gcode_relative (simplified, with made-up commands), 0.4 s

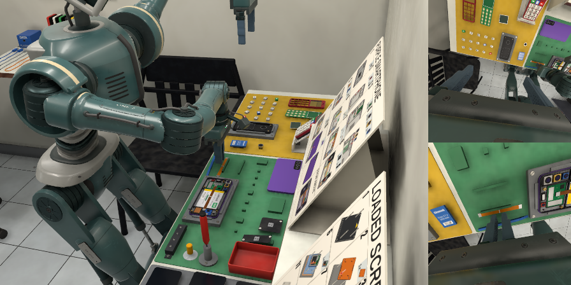R 337 81 32, -1 -1 -100, 0 -100 1, 10. L 365 338 320, 0 0 -100, 0 -100 0, 110. Base. Camera 698 -992 759, -28 81 -51, 95 29 -7

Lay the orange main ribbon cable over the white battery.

T1 G91 G1 X0.1 Y0.0 Z-2.4
